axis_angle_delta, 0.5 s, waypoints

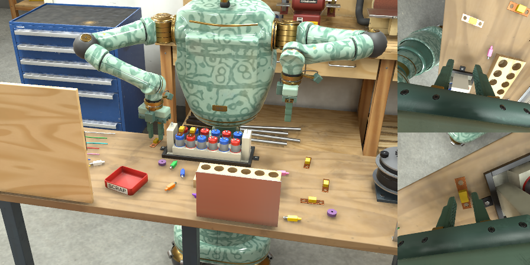R 326 -211 32, 0 0 -100, 20 98 0, 30. L 348 269 177, 0 0 -100, 100 0 0, 38. Base. Camera 1828 294 917, -85 -19 -49, -21 98 -1

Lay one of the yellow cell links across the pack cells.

right position: 0.1 0.0 -1.3; rotation: 0.14 -0.98 0.11 0.1; gripper: 0.0
left position: 0.0 0.0 0.0
